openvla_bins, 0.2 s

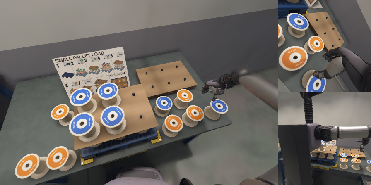R 368 15 670, 12 76 64, -37 -57 74, 51, tips 13 7 104, 18 71 105, 3 71 105, -11 72 102. Base. Camera 757, 0 -57 -82

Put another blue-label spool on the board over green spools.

160 132 147 128 133 136 163 128 128 128 128 128 128 128 128 128 128 128 128 128 128 128
